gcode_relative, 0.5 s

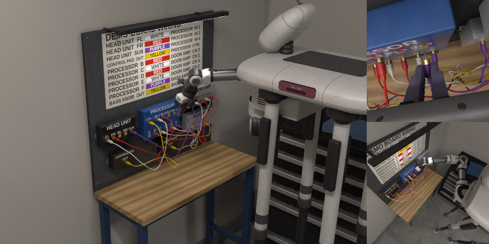R 774 -59 277, 43 1 -90, 0 -100 -1, 11. Camera -781 1483 1117, 65 -66 -38, -71 -71 0

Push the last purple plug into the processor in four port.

G91 G1 X20.8 Y0.7 Z-0.2 A0.0 B-0.6 C0.0 S0.3
